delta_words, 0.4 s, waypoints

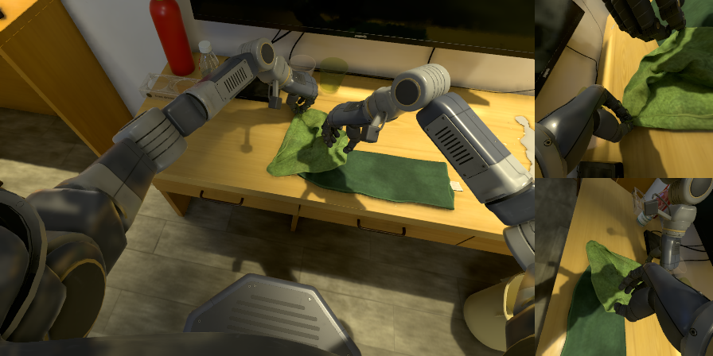R 174 528 398, 10 99 -6, -78 11 62, 26, tips 15 27 124, 21 67 126, 4 67 125, -13 68 122, -28 69 109. L 99 579 567, 5 98 18, -99 7 -12, 0, tips 15 -31 124, 21 -46 124, 7 -46 125, -13 -47 122, -27 -49 109. Camera 1104, 0 87 50, 100 0 0

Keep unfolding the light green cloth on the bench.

R right 27 down 6 away 11 tipnear 2 ccw 17 tipright 2 open 1t500499500i500500500m500500500r500500500l500500500 L right 0t503469487i498515492m498507496r500500500l500500500
